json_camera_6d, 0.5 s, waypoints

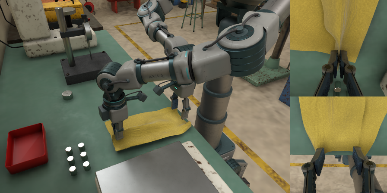R 126 51 780, 1 80 60, -46 -52 72, 52. L -88 124 695, 0 80 60, 48 52 -70, 3. Base. Camera 560, -1 -80 -60
{"right": {"position": [0.126, 0.051, 0.780], "rotation": [-0.887, 0.287, -0.363, -0.462, -0.524, 0.715], "gripper": 0.052}, "left": {"position": [-0.088, 0.124, 0.695], "rotation": [0.875, -0.290, 0.387, 0.484, 0.520, -0.704], "gripper": 0.003}, "base": [0.000, 0.000, 0.000]}

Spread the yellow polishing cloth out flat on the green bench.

{"right": {"position": [0.127, 0.085, 0.801], "rotation": [-0.907, 0.260, -0.332, -0.422, -0.536, 0.731], "gripper": 0.052}, "left": {"position": [-0.088, 0.124, 0.695], "rotation": [0.873, -0.292, 0.391, 0.488, 0.521, -0.700], "gripper": 0.005}, "base": [0.000, 0.000, 0.000]}
